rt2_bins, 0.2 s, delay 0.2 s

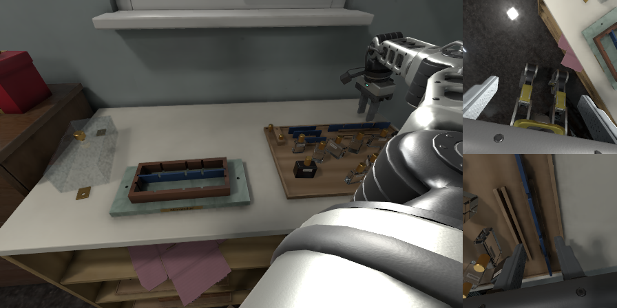R 187 -798 76, -13 -14 -98, 75 -66 0, 40. L 360 99 379, 0 0 -100, 0 -100 0, 110. Base. Head -46 42. Camera 98 -60 426, 52 -53 -67, -72 -70 0

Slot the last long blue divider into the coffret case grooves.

0 128 128 114 128 128 128 205 128 128 128 128 128 128 0 128 128 128 128 128
